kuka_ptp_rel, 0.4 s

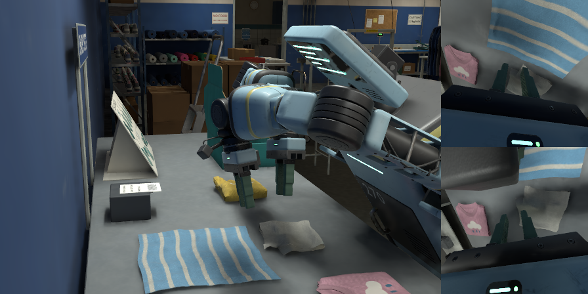R joints 152 22 -94 118 110 -70 88, 389 11 150, 8 26 -96, 12 -96 -24, 26. L joints 151 5 -107 81 -58 97 75, 482 23 133, -13 24 -96, 7 -97 -25, 26. Torso joints 304. Base. Camera 764 999 515, -21 -95 -24, -98 22 0

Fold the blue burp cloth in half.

R: PTP_REL {A1 0.07, A2 0.03, A3 0.04, A4 0.14, A5 0.00, A6 0.01, A7 0.12}
L: PTP_REL {A1 0.08, A2 0.02, A3 0.04, A4 0.16, A5 0.03, A6 -0.02, A7 0.13}
SET_base({forward 14.6, left 19.9, turn_left 0.00})
